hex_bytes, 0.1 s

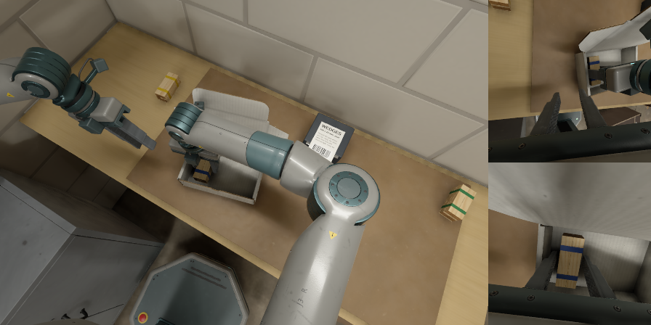R -129 724 268, 0 100 0, 96 0 -27, 54. L -274 600 286, 36 93 -10, 89 -37 -25, 40. Base. Camera 764, -1 93 36, 100 1 0

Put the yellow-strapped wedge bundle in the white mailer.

8047FE75A8008008009428B37B980D837806821A9A800800800
